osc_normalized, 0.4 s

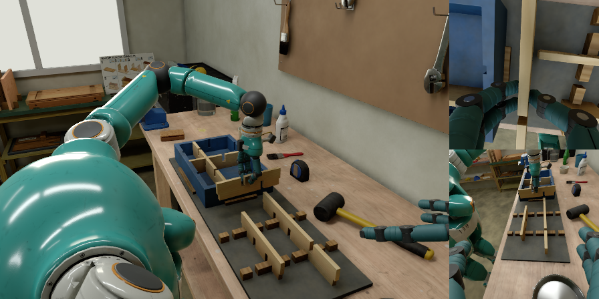R 461 -241 305, -17 87 -46, 99 13 -11, 126, tips 0 -75 146, 12 74 147, -12 74 147. L 449 264 119, -1 5 -100, 5 -100 -5, 5, tips 0 12 144, 12 -10 146, -12 -10 146. Base. Camera 45 -535 637, 34 84 -43, 92 -38 -1

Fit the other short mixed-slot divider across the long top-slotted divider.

[0.000, 0.000, 0.000, 0.000, 0.000, 0.000, -1.00, 0.000, 0.000, 0.000, 0.000, 0.000, 0.000, 0.000, 0.000, 0.000, 0.003, 0.014, 0.106, 0.036, 0.007, 0.028, 1.00, 0.000, 0.000, 0.000, 0.000, 0.000, 0.000, 0.000, 0.000, 0.000, 0.000, 0.000, 0.000]
